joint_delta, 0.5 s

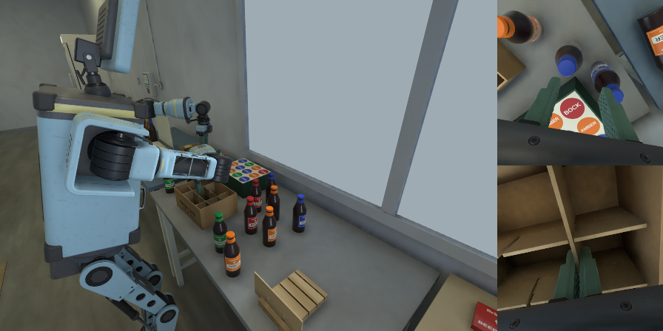R joints 80 -2 -95 82 66 -83 85, 372 93 833, 0 0 -100, -5 100 0, 3. L joints 100 44 -87 85 85 -94 -8, 528 298 996, -5 7 -100, 76 65 1, 47. Torso joints 487. Base. Camera -25 -883 1444, 54 73 -42, 80 -60 -3

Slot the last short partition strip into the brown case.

R501500501502501498501519 B500500500
